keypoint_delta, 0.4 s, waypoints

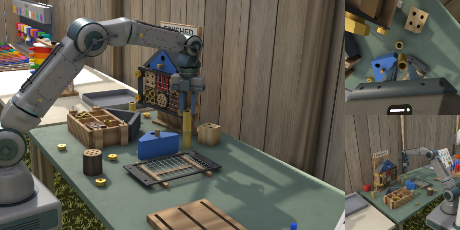R 64 440 1460, 1 100 0, 96 -1 -29, 27. Base. Camera 597, 1 30 95, 100 -3 0

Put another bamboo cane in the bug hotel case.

R358476535504500503492501497 B500500500
